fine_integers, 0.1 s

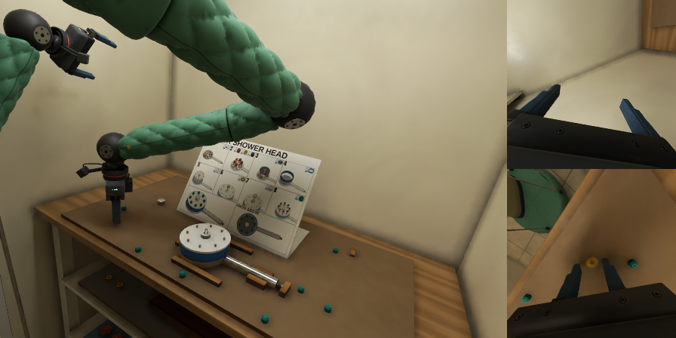R 516 -143 39, 0 0 -100, 92 38 0, 39. L 665 -44 473, 93 -31 -22, 0 58 -82, 110. Base. Camera -244 -488 486, 95 -6 -32, -2 -99 12
51630,-14291,3912,-17453,-26089,-36,3873,66507,-4386,47305,-6256,17839,-9237,11000,0,0,0

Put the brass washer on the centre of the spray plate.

51724,-14321,2816,-17450,-26091,-44,3873,66501,-4399,47310,-6257,17852,-9230,11000,1,1,-4
